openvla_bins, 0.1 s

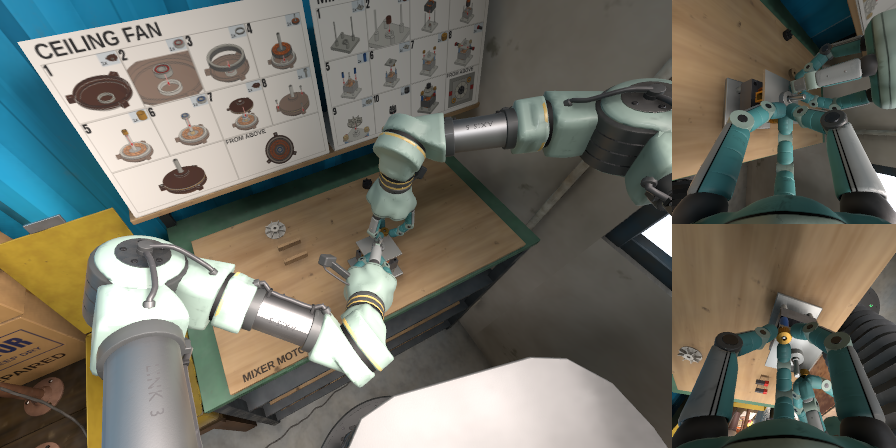R 106 13 671, 0 59 81, 27 78 -56, 17, tips 0 -17 147, 16 8 147, -12 7 147. L 79 69 619, 21 -40 89, 11 -90 -43, 0, tips 0 10 146, 7 -1 146, -6 -1 145. Base. Camera 683, -1 -58 -82

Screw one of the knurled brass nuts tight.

128 127 128 128 133 135 0 128 133 125 121 125 124 134 124 124 128 128 128 128 128 128 0 128 128 128 128 128 128 128 128 128 128 128 128
